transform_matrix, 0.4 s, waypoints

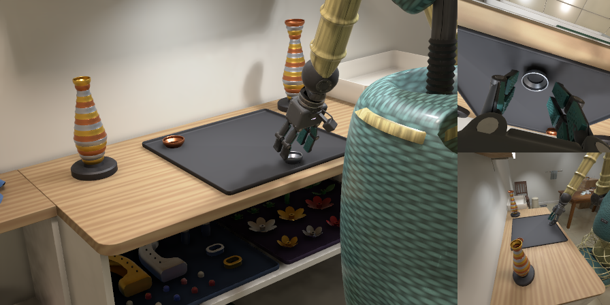R 588 -189 51, 45 -4 -89, 9 100 0, 65. Camera -550 919 669, 73 -57 -37, -63 -77 -5
matrix: -0.890 0.095 0.446 0.588 0.085 0.996 -0.043 -0.189 -0.448 0.000 -0.894 0.051; gripper: 0.065

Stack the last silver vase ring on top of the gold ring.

matrix: -0.890 0.095 0.446 0.588 0.084 0.996 -0.043 -0.189 -0.448 -0.001 -0.894 0.032
